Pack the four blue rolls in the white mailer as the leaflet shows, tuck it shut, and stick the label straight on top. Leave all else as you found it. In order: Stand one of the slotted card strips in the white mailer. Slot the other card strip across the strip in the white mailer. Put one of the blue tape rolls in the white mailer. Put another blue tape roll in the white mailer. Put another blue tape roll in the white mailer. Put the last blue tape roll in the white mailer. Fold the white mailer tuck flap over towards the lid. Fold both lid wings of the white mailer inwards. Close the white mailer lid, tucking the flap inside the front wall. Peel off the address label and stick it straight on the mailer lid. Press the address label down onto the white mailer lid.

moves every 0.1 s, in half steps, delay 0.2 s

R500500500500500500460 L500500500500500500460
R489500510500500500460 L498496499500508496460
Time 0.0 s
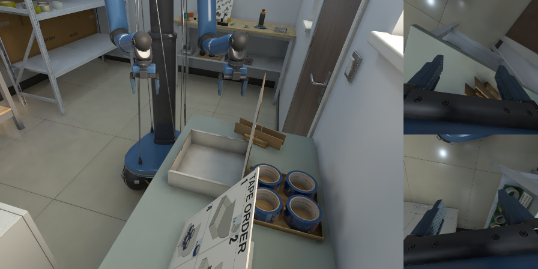C536 R439630504500600500599500511094e396588569 L537621496500600500599500511094e507585567

R471500526500500500460 L496490500501518489460
R448500547 L493484501503530484500
R429500564 L490476502504542477460
R418500573501500498460 L488472501505550474460
R416500574501500498460 L487468500505552474473
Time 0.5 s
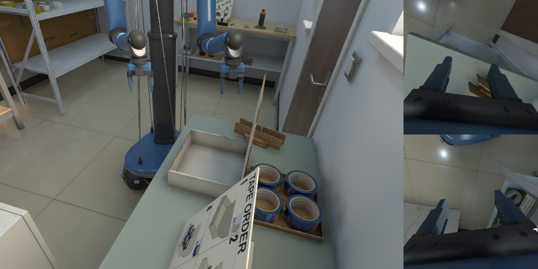C536 R431630511500600500599500511075e392588576 L536619496509600501599491494059e506585567

R416500574500500500471 L487466499507552475500
R418500575 L487466499510552474500
R420500574 L487464499510550474500
R423500573 L486462498512550475500
R433500564 L483458499512552475500
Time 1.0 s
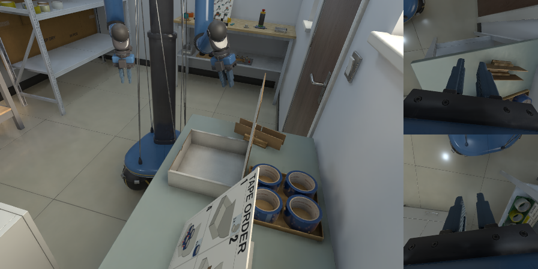C536 R410630529502600500599498511024e381583603 L532610496531595497582471451024e502586570

R452500548500500504500 L483458499513552475500
R471500529 L483456499513550475500
R489500510 L482456496516550474500
R497500501500500500500 L480454495516550474500
L479454497516550474500
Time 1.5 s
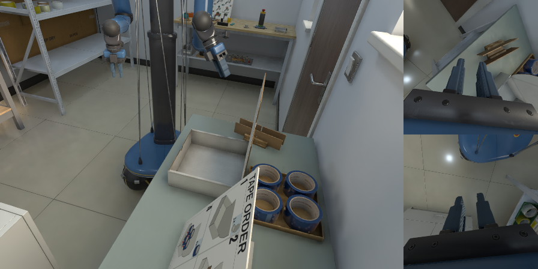C536 R395630544500600500599500511024e387574623 L528598496551585486536464414024e499587573

L478452499516550474500
L478452499516550474500
L477452498516550474500
L477454496516550474500
L477454496514550474500
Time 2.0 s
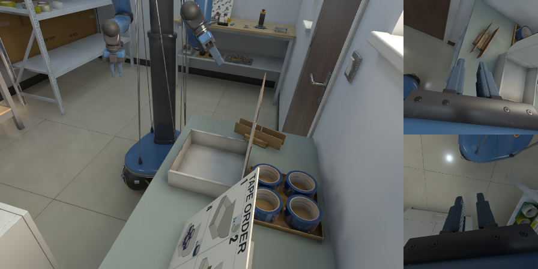C536 R395630544500600500599500511024e388574624 L521585495561574471483477404024e497587576

L476454496513548475500
L479462497514540480500
L485472500510530483500
L492484499505518489500
L496494498
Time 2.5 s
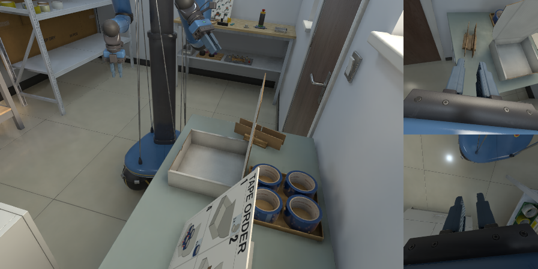C536 R395630544500600500599500511024e388574624 L515573494560565455442497419024e497587578

hold
hold
hold
B501505498
B503512495
B505520491
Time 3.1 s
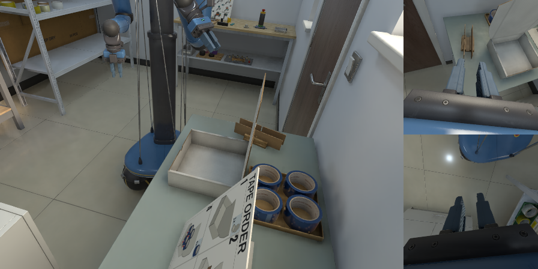C536 R395630544500600500599500511024e388574624 L515572494560564452438500422024e497587579

B507528489
B509536486
B511542483
B512547480
B514552478
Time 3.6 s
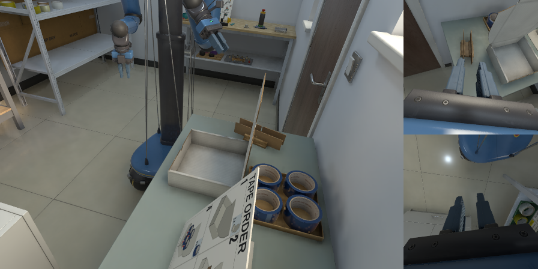C536 R407630544500600500600500507024e401574624 L524572489558564450435500424024e508587575

B515556476
B516560474
B517563473
B518565473
L503500499 B518566473
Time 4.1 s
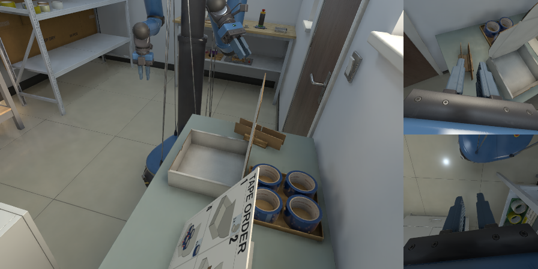C536 R433630542500600500600500498024e433574622 L545572477553564445428500431024e536587565

B517566472
B517564473
B517562474
B516560475
B514556476
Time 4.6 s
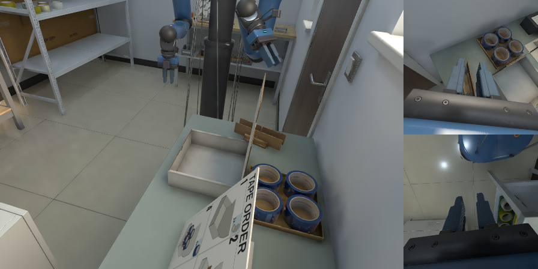C536 R464630537500600500599500487024e472574617 L569572460547564439421500439024e568587548

B513551478
B512546481
B511540483
B509533486
B506526489
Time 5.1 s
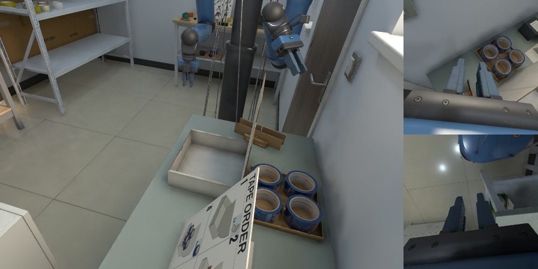C536 R486630531500600500598500480024e504574609 L585572446542564436417500445024e594587532

B504519492
B503511495
hold
hold
hold
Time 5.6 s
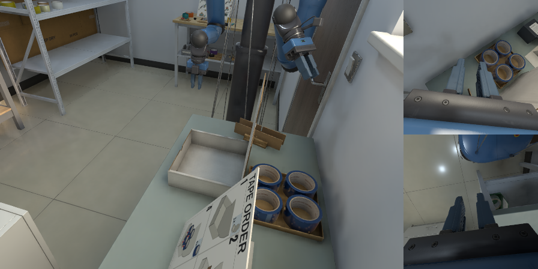C536 R497630527500600500597500476024e518574604 L592572438540564434414500448024e604587524

R497506501e500506500 L497504501e500506500
R502518501e500520500 L503520499e500520500
R503534499e500534500 L505536498e500536500
R503546499e500542500 L503548499e503542503
R501552498e498542499 L500552500e506542507
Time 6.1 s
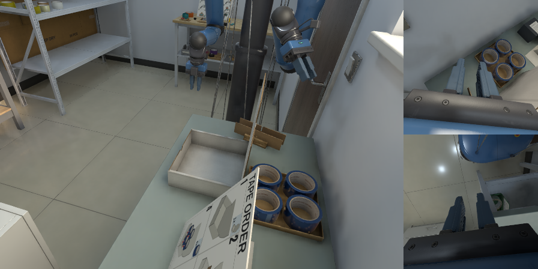C536 R496632527500600500597500476024e518576604 L591574439540564434414500448024e604589525

R498548499e500540500 L497546501e503540503
R497540501e500540500 L497538501e500540500
R499536502e500540500 L500536500e498540499
R502534501e500540500 L500536500e497540497
R503524499e500538500 L500526500e493538490
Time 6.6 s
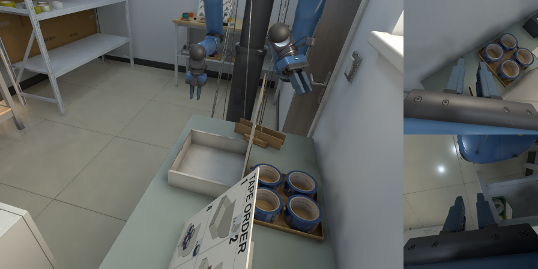C536 R496646527500600500597500476024e518587604 L591587439540564434414500448024e605601526

hold
hold
hold
R499502502
L502500501
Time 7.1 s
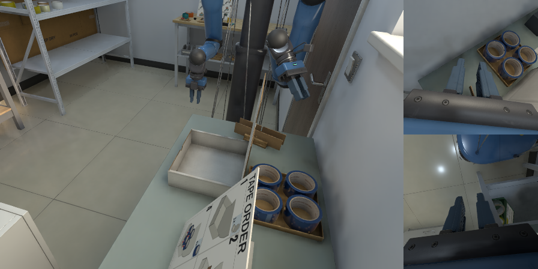C536 R497650527500600500597500476024e518594604 L591592439540564434414500448024e604608524

R505498494498496499497
R523490473495486498497
R542482451489474495500
R562474432484462491500
R577468418481456489500
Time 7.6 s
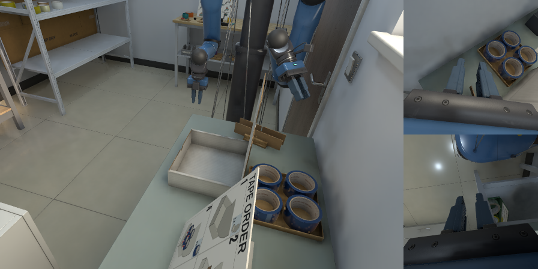C536 R500649523501600497599498483021e515595604 L592592439540564434414500448024e604608524

R584466413480454491500
R586466412480452491500
R588466413480454491500
R588464413480454491500
R589464415480454491500
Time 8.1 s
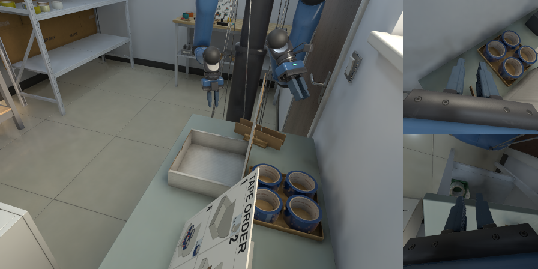C536 R521640501514598483596491526021e500602590 L591592439540564434414500448024e604608524

R588466417480454491500
R588468417479456493500
R589470415479456493500
R590474418479456493500
R582478425482460492500
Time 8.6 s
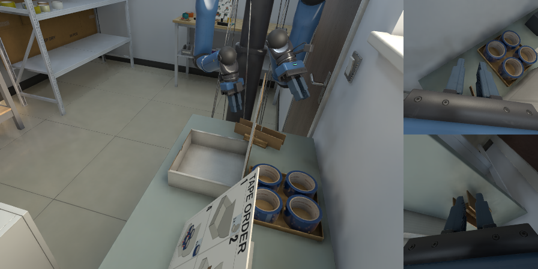C536 R546631478530592474576494565021e502608565 L591592439540564434414500448024e604608524

R567484440487468494500
R543490458491478496500
R520496480495490498500
hold
hold
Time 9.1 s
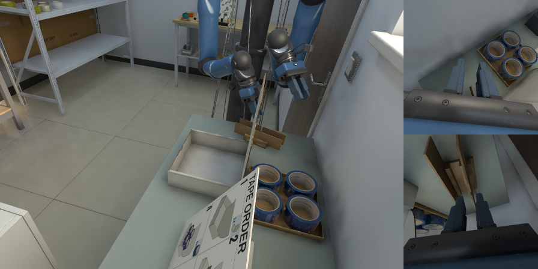C536 R563627463542587474554499584021e510607546 L592592439540564434414500448024e604608524

hold
R498514499
R498530499
R497540501
R497542503500502500500
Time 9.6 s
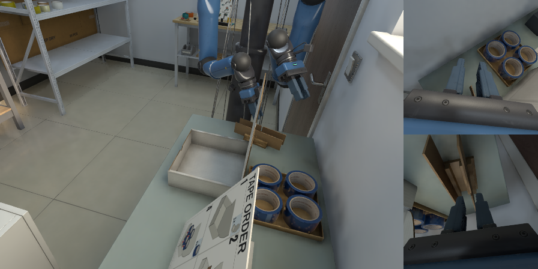C536 R564629462542587474553500585021e510607546 L592592439540564434414500448024e604608524

R497538501
R497530501
R499518502
hold
R500500500
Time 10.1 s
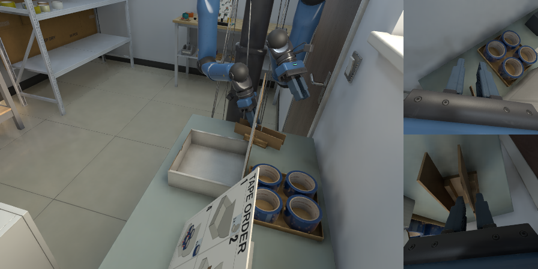C536 R563639463542587474554500584021e508608549 L591592439540564434414500448024e604608524

hold
R500500500500500500479
hold
L500500500
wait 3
R500494500
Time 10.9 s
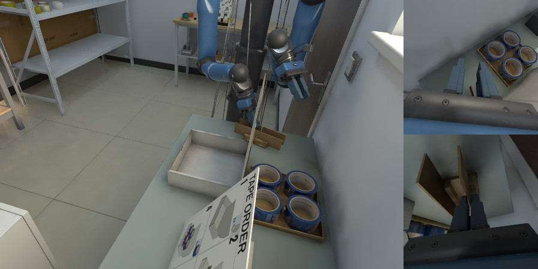C536 R563639463542587474554500584003e508608550 L592592439540564434414500448024e604608524

R500472500
R497448501500502500500
R483432508499508502500
R463428518499516502500
R433444531501530503500
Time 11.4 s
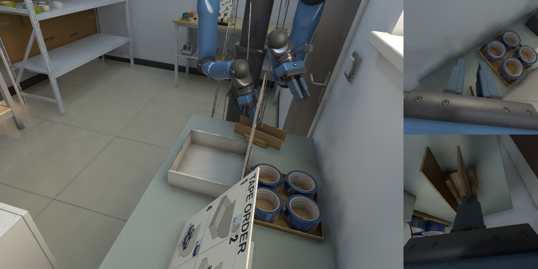C536 R563633463542587473554500584002e509607548 L592592439540564434414500448024e604608524

R406466538502542505500
R394478531502550505500
R394482515501554507500
R408486476502556505500
R426492436501554503500
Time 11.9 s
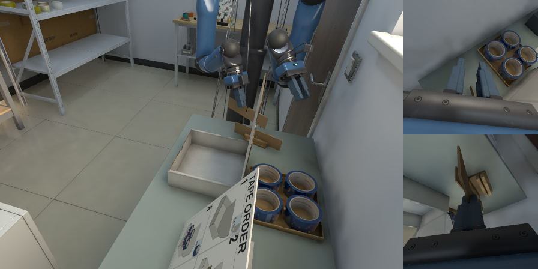C536 R544620470529588462577501564002e505608558 L591592439540564434414500448024e604608524

R447496403497550501500
R466498388496544500500
R474498383496540498500
R476500384496538498500
R475502385496538498500
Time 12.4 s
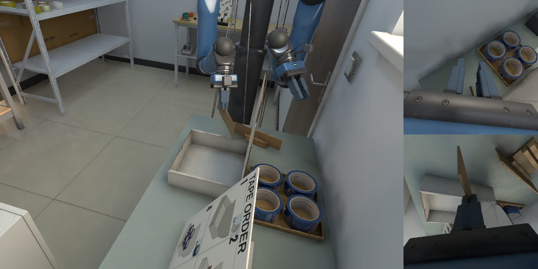C536 R526618452508588453598503522002e507607547 L592592439540564434414500448024e604608524

R477502386496536498500
R480502390496534498500
R484506400496530498500
R489520431498520499500
R494530464498510499500
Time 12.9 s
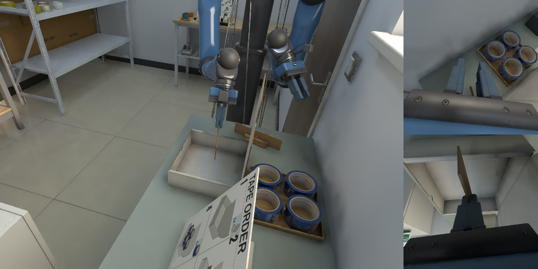C536 R520618422493587451599501487002e511600522 L591592439540564434414500448024e604608524

R498522486
hold
hold
hold
hold
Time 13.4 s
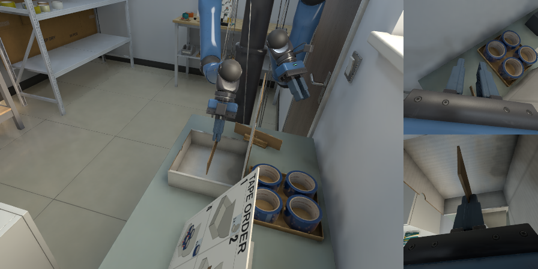C536 R518623411488587451597500477002e512597515 L592592439540564434414500448024e604608524

hold
hold
hold
hold
R501520503500502500500
R501542507500504500500
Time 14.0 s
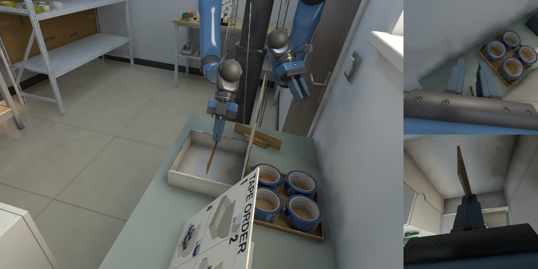C536 R518623411489587451597500477002e512597515 L592592439540564434414500448024e604608524

R499556506
R498560504
R500546500
R500532500
R500524500
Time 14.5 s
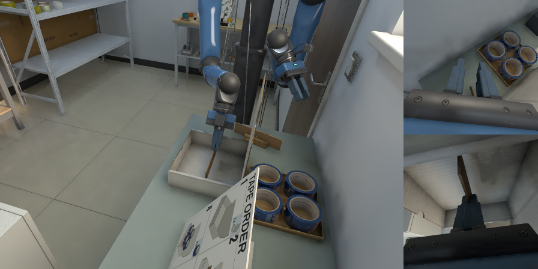C536 R518634412488587452597500476002e512599518 L592592439540564434414500448024e604608524

R499520502
R499510502
hold
R500500500
hold
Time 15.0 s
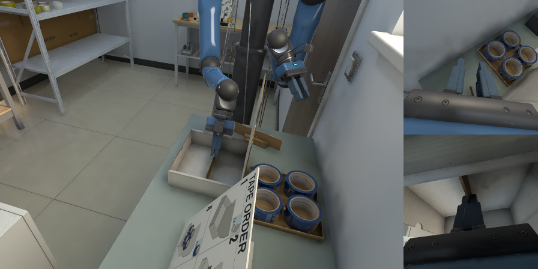C536 R518641412488587452597500476002e511599519 L592592439540564434414500448024e604608524

R500500500500500500510
R500500500500500500507
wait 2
R500498500
R500486500
R502470501
R502450501500502500500
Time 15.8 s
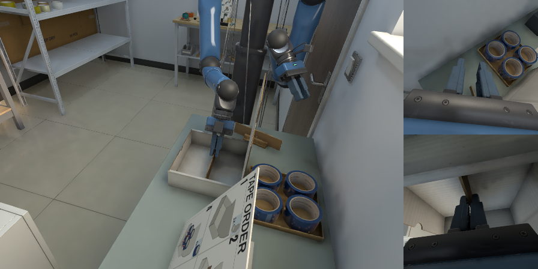C536 R518641412488587452597500476008e511599519 L592592439540564434414500448024e604608524

R506438507502506496500
R518450524505520485500
R532472541507536475500
R539488549510544469500
R540496551510546467500
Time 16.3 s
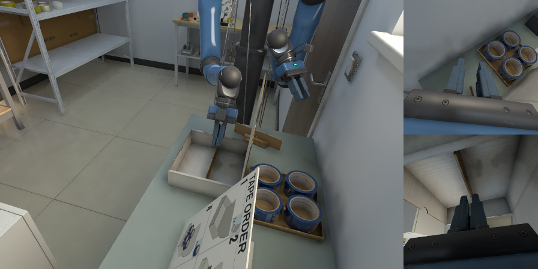C536 R520629415489588454595496469008e512599518 L592592439540564434414500448024e604608524

R539500551510548467500
R538500548510546467500
R537500543509546465500
R536504543509546465500
R534506542511546466500
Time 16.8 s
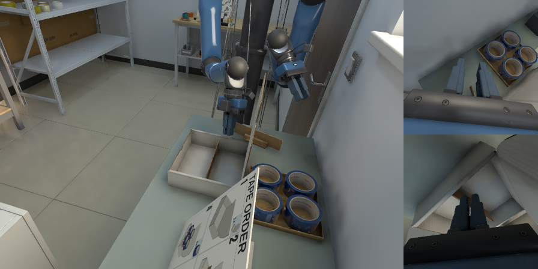C536 R530627428499594465568475431008e513600522 L592592439540564434414500448024e604608524

R533504539510546467500
R531504538512546468500
R529506537513546466500
R529504537513546466500
R529500537513544466500
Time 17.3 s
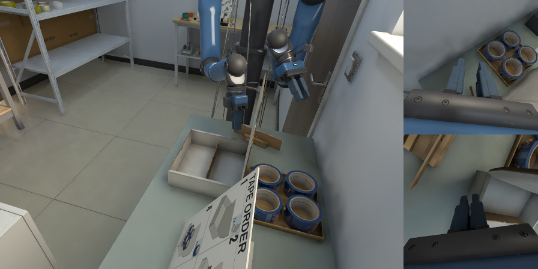C536 R539628438513595471527468409008e512603528 L592592439540564434414500448024e604608524

R531498538515544467500
R532496536515546467500
R533494533517546468500
R532492532518542471500
R526494525514532478500
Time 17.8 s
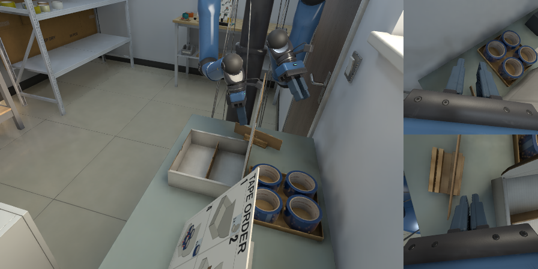C536 R548628450532591473472482406008e510606537 L591592439540564434414500448024e604608524

R517494516509522484500
R509498509504512491500
hold
hold
hold
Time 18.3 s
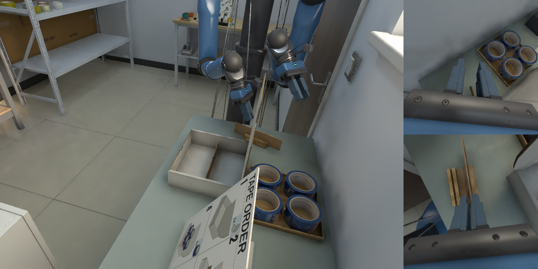C536 R554627456542587473447499415008e509607542 L592592439540564434414500448024e604608524

R500514500500500500514
R500530500
R499540502
R501544503
R502540501
